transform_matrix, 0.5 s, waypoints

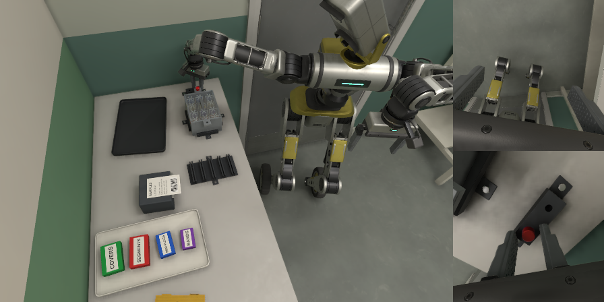R -105 -593 36, 0 0 -100, -37 -93 0, 30. L 404 -7 300, 0 0 -100, 0 -100 0, 110. Base. Camera 898 -399 934, -58 -3 -81, -7 100 1
right matrix: 0.927 -0.374 0.003 -0.105 -0.374 -0.927 -0.003 -0.593 0.004 0.002 -1.000 0.036; gripper: 0.030
left matrix: 1.000 -0.001 0.000 0.404 -0.001 -1.000 0.000 -0.007 0.000 0.000 -1.000 0.300; gripper: 0.110
base: 0.000 0.000 0.000

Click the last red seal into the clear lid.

right matrix: 0.927 -0.374 0.003 -0.105 -0.374 -0.927 -0.003 -0.593 0.004 0.002 -1.000 0.050; gripper: 0.000
